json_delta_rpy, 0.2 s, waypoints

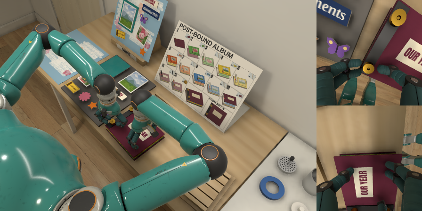R 427 -78 48, 0 1 -100, -99 12 1, 72, tips 0 -44 145, 12 45 146, -12 44 146. L 398 68 38, 0 0 -100, 30 -95 0, 31, tips 0 25 130, 12 -23 131, -12 -23 131. Base. Camera 45 -484 963, 46 41 -79, 66 -75 1

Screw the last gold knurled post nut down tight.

{"right": {"position": {"x": 0.3, "y": -1.3, "z": -8.0}, "rotation": {"roll": -0.1, "pitch": -0.6, "yaw": 0.0}, "grip": 0.58, "thumb": {"thumb_x": 0.0, "thumb_y": -1.2, "thumb_z": 0.2}, "index": {"index_x": 0.0, "index_y": -0.3, "index_z": 1.1}, "middle": {"middle_x": 0.0, "middle_y": 0.7, "middle_z": 0.3}}, "left": {"position": {"x": 1.6, "y": 0.0, "z": 0.3}, "rotation": {"roll": 0.0, "pitch": -0.1, "yaw": 29.3}, "thumb": {"thumb_x": 0.0, "thumb_y": -0.1, "thumb_z": 0.0}, "index": {"index_x": 0.0, "index_y": 0.0, "index_z": -0.1}, "middle": {"middle_x": 0.0, "middle_y": 0.1, "middle_z": 0.1}}, "base": {"forward": 0.1, "left": 0.1, "turn_left": 0.0}}
